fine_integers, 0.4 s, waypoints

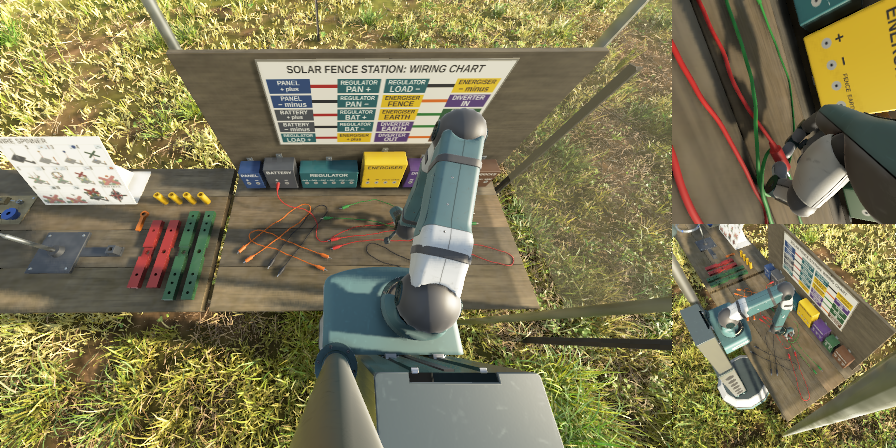R 447 -108 15, 9 -41 -91, 96 26 -2, 1, tips 19 35 107, 19 59 108, 7 44 64. Base. Head 0 64. Camera 2 172 899, 44 0 -90, 0 -100 0
44690,-10830,1484,16825,22164,-3904,126,1904,3522,10687,1899,5923,10766,679,4374,6393,0,0,0,12,11158

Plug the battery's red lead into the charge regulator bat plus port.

44484,-716,5219,10354,24791,-5156,0,1953,5067,9690,2155,4316,9836,645,4469,6255,7,0,2,12,11157
